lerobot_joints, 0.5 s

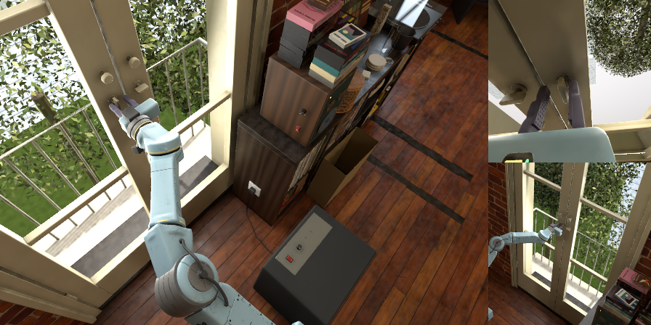R joints -16 61 -66 62 137 45 -110, 884 -106 1238, 100 1 0, -1 100 -2, 32. Torso joints 547. Base. Camera 288 112 1880, 31 -43 -85, -74 -67 7
{"j1.pos": -16.4, "j2.pos": 60.8, "j3.pos": -66.3, "j4.pos": 62.4, "j5.pos": 137.4, "j6.pos": 45.3, "j7.pos": -110.4, "grip.pos": 44, "t1.pos": 546.9, "forward.pos": 0.0, "left.pos": 0.0, "turn_left.pos": 0.0}

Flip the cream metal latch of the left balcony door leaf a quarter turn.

{"j1.pos": -25.9, "j2.pos": 55.4, "j3.pos": -72.0, "j4.pos": 84.2, "j5.pos": 136.4, "j6.pos": 58.9, "j7.pos": -121.3, "grip.pos": 99, "t1.pos": 547.3, "forward.pos": -0.2, "left.pos": 0.0, "turn_left.pos": 0.0}
